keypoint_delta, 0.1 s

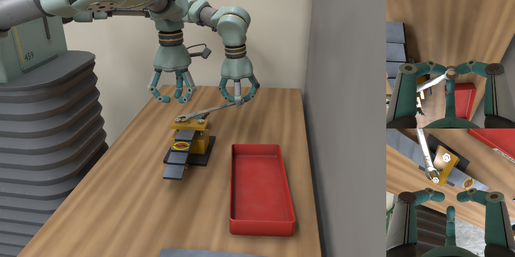R -61 356 902, 1 100 0, -21 0 -98, 27, tips 0 -21 133, 18 11 132, -18 11 132. L 119 426 1034, 8 100 3, 92 -8 38, 23, tips 0 20 131, 16 -10 130, -17 -10 130. Base. Camera 1368, -2 44 90, 100 4 0

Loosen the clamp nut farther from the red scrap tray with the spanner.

R500500500501500504499500495t500500500i500500500m500500500 L496500505486501496514498506t500490495i483510484m517509487 B500500500
